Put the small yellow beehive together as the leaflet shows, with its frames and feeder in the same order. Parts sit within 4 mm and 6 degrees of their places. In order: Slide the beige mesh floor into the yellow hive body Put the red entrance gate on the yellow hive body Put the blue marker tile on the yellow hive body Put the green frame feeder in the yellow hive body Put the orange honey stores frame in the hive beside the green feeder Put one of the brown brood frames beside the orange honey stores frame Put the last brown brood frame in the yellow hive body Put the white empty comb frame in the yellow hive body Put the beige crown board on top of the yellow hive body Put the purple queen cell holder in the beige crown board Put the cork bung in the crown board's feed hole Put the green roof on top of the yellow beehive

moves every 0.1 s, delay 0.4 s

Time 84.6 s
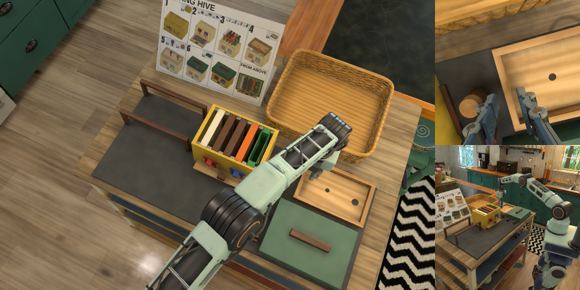C564 R567761355499600501590501457027e506668296

hold
R500500500500501500478
hold
R500500500500500500500
hold
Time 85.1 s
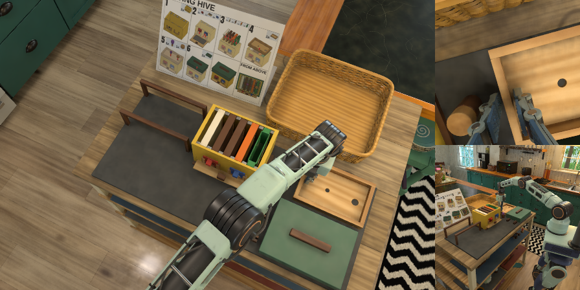C564 R567769355499600501590501457021e507672297

hold
hold
hold
hold
R500484500
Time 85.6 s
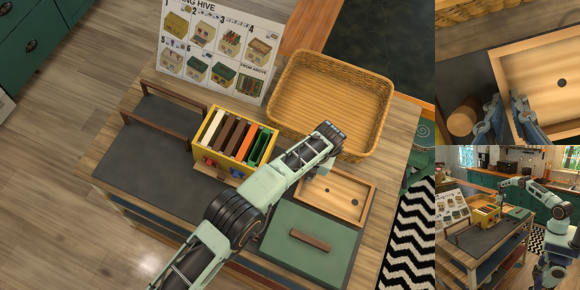C564 R567769355499600501590501456011e507672297

R500467500
R498455501
R493451503
R485452507
R477456510
R468463513
R463469515
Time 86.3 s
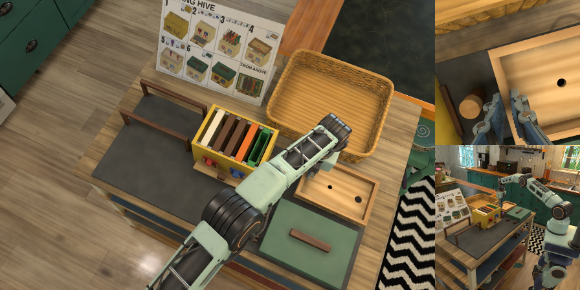C564 R566757355499600501590502456011e505666295

R459473518
R458476518
R457479518
R457481518
R455487519
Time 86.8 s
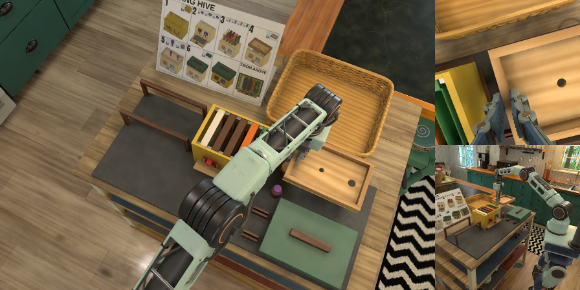C564 R552735360499600501590501456011e495652295

R454493520
R453500520
R453504520
R455509519
R459510518
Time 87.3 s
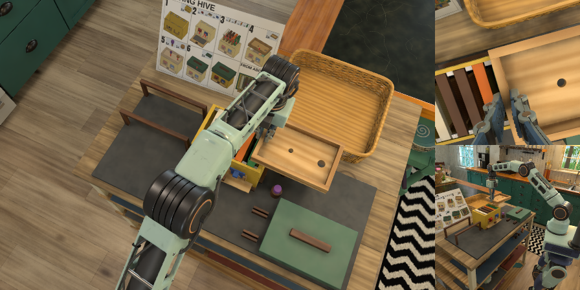C564 R528724370499600501590501456011e482644297

R465509515
R472507511
R482504507
R489502504
R495501502
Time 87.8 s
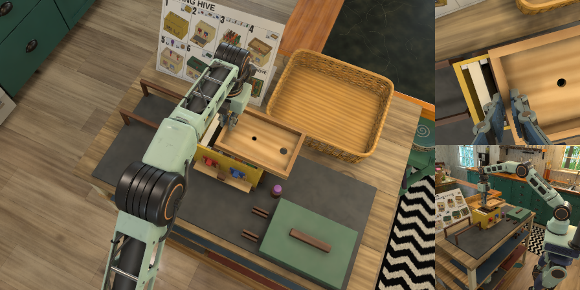C564 R503727381499600500590501456011e471643301

R498500501500500499500
hold
hold
R495501502
R490503504
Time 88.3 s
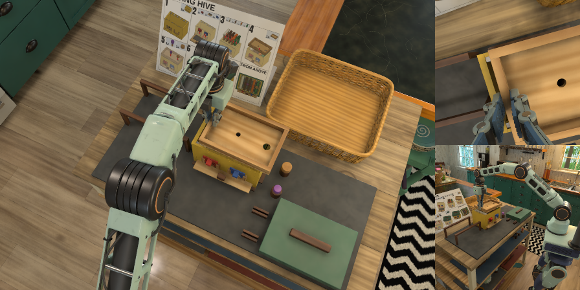C564 R494730385499600501590502457011e467645303

R487505505499499498500
R489505504
R493504503
R496503502
hold
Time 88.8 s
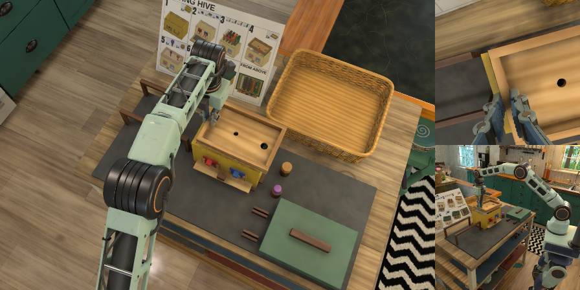C564 R492731386499600501590501457011e466645304

hold
hold
R500501500
R500503500
R500503499
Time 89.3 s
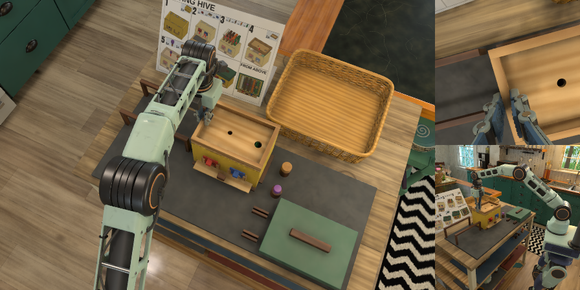C564 R488733387500600500590500457011e463646305

hold
hold
R500500500
R500500500500500500515
R500500500500500500513
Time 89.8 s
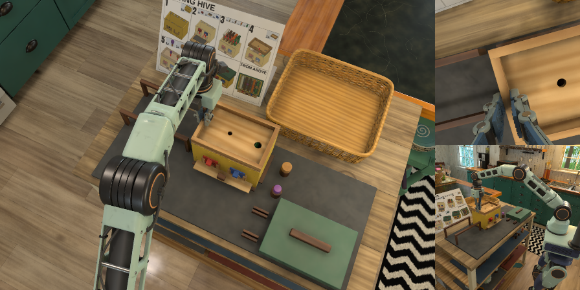C564 R488734387500600500590500457011e463646305

hold
hold
hold
hold
hold
hold
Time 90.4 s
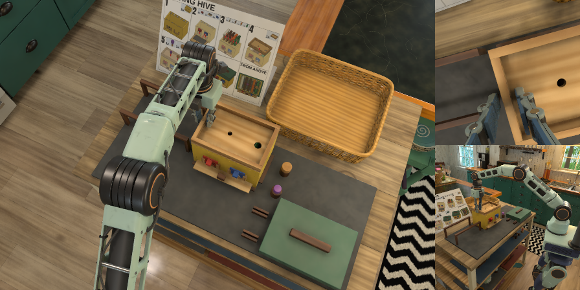C564 R488734387500600500590500457026e464647305

hold
R503485498500499500500
R507471495500497500504
R517471487501492500500
R525481479500486500507
R530491476499484500500
R532498475499483500503
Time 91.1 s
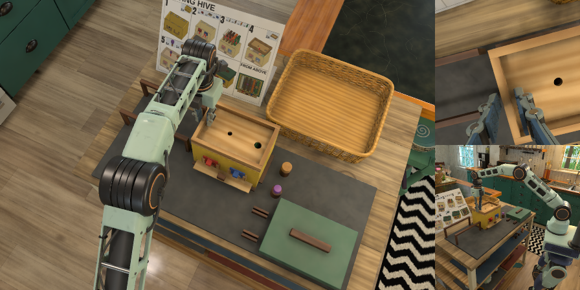C564 R489730387500600500591500458024e464646305

R532501475500483501500
R531500475500484501503
R531500475500484500500
R531500475500483500504
R532500474499483500500
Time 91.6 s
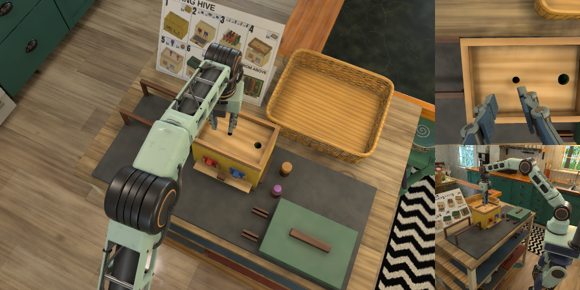C564 R504723375500600500599500485035e470637296

R532500475499483500503e511496489
R531501475500483500500
R531501475500484500504
R531502475500484500500
R531505476500483500500
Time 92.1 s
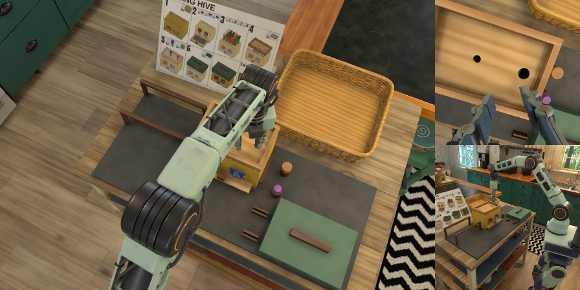C564 R521723361500600501599500517044e478632288

R527519479500486500500
R521533483500489500500
R514542489499492500500
R507543494499496499503
R503538497500498499500
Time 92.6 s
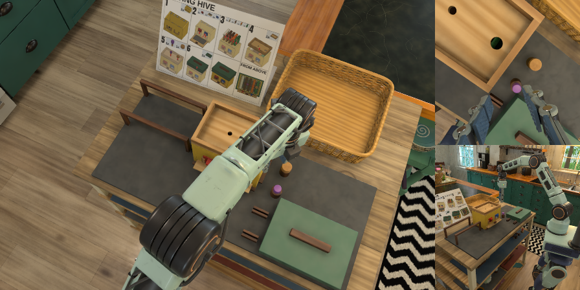C564 R538725348499600501588500547049e486631281

R502529497
R502519498501499500500
R501511499
R500505500
hold
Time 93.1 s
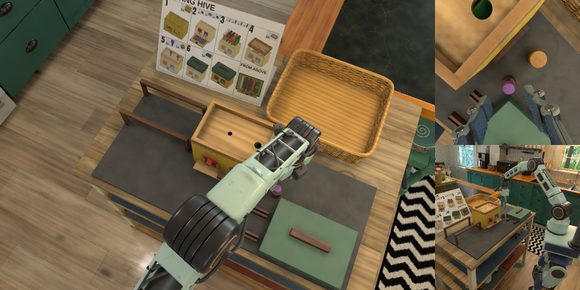C564 R544746343499600500583500556052e493637283

hold
hold
R501510500500500500488
R501520500
R501523500
R500519500
